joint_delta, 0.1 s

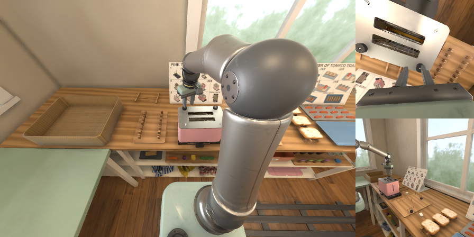R joints -23 12 -13 105 3 63 163, 483 92 1036, 0 0 -100, -45 90 0, 34. Torso joints 474. Base. Camera 9 151 1481, 64 0 -77, 0 -100 0

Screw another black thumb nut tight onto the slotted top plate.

R501500500500501500498500 B499468500
